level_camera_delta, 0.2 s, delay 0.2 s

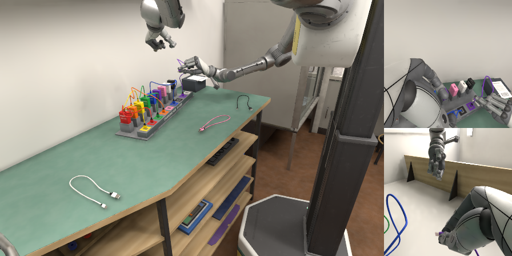R -70 342 1259, -99 16 -3, -14 -91 -40, 0, tips 18 46 134, 17 60 137, 7 49 68, -11 47 60. L -110 197 1088, 49 72 48, 80 -16 -58, 15, tips 16 -28 122, 18 -73 123, 7 -47 80, -11 -44 71. Base. Camera 1373, -2 48 88, 100 4 0

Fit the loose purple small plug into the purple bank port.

R499506490527509485501t505536480i509459476m500499500r500500500 L496520410488497522501t499501500i500500500m500500500r500500499 B500500500
